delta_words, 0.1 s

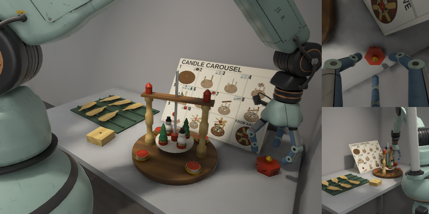R 310 330 464, 0 100 0, 98 0 -20, 70, tips 0 -43 147, 37 21 146, -37 22 147. Base. Camera 399, 0 40 92, 100 -1 0

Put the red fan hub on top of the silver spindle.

R down 19 close 1t500500500i500501500m499499500 B500500500
